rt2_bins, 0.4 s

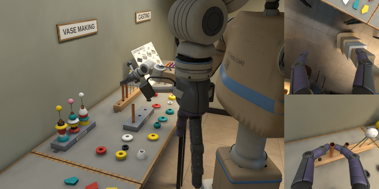R 490 -639 151, 60 -56 -58, -68 -73 0, 8, tips 0 -11 145, 0 13 146. L 324 367 371, 0 0 -100, 0 -100 0, 126, tips 0 75 146, 0 -74 147. Base. Camera 418 744 640, -3 -93 -38, -100 3 -1

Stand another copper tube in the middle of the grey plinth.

0 102 180 159 128 128 151 255 128 128 128 128 128 128 128 128 128 128 128 128 0 128 128 128 128 128 128 128 128 128
